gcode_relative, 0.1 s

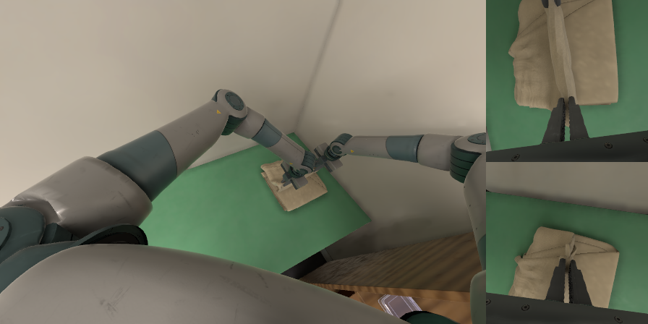R 696 -236 120, 19 9 -98, -74 -65 -20, 8. L 570 -90 118, 18 9 -98, -74 -64 -20, 8. Base. Head 14 54. Camera 128 15 869, 56 15 -82, 25 -97 0

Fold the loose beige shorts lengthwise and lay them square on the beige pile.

T1 G91 G1 X-3.9 Y-2.4 Z-4.0 A-0.3 B-0.3 C0.0 S5.1
T2 G91 G1 X-4.1 Y-2.5 Z-4.1 A-0.3 B-0.1 C0.0 S8.4
